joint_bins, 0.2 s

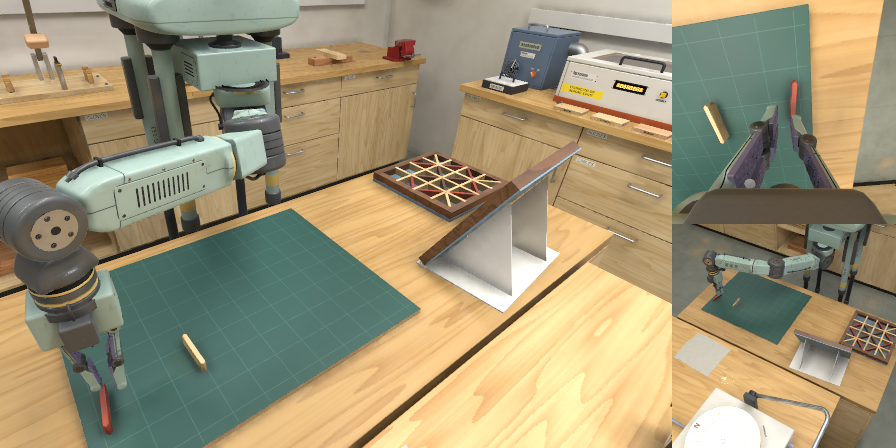R joints 17 105 94 52 -105 -97 -63, 701 -457 76, -1 1 -100, -12 -99 -1, 15. Torso joints 618. Base. Camera 1146 -441 548, -65 53 -55, 61 79 4

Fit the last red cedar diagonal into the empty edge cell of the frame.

138 125 130 112 131 128 137 33 128 128 128 128
